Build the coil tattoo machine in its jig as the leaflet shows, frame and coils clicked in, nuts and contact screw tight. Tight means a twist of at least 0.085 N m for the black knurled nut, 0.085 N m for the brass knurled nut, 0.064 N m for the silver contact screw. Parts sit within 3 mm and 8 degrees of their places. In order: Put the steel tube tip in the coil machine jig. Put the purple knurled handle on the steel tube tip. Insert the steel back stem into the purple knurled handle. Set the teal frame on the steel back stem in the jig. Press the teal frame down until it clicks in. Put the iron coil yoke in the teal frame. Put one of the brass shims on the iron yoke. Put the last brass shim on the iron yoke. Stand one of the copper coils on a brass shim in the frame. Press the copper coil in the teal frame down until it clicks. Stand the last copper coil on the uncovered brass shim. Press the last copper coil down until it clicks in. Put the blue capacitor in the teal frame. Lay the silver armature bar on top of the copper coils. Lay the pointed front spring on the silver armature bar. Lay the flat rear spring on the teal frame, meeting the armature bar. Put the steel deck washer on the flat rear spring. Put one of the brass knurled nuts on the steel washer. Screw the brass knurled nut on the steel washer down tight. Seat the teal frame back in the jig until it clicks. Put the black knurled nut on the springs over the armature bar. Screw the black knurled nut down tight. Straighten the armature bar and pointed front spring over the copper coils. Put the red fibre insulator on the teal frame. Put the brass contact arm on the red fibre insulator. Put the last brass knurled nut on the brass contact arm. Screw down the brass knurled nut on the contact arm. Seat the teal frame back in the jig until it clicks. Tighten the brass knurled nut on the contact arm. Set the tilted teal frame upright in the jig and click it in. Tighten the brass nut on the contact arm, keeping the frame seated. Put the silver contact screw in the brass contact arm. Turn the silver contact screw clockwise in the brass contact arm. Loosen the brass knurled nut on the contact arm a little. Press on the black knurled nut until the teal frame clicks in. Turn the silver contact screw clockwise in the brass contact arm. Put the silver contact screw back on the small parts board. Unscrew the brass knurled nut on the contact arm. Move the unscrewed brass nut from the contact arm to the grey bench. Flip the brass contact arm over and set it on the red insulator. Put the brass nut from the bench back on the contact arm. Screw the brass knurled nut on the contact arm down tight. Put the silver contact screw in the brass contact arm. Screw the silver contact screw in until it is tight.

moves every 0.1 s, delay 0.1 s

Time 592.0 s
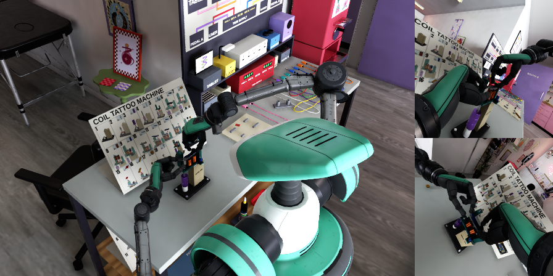C541 R485717492496600500401496515003t515533625i516560626m506543574r490540566l479539559e593654504 L475723480578516560547549426001t515465625i516442625m507456574r490460566l478461560e465746354

Rt500503499i500497499
Rt500507498i501493497m500500498r500500498l500500499
Rt500509497i501491496m500500497r500500497l501500497
Ri501492497m500500497
Rm500500497r500500497l501501497
Rt501508498i501493498m500500497r500500497
Rt501505499i501496499m500500497l500500498
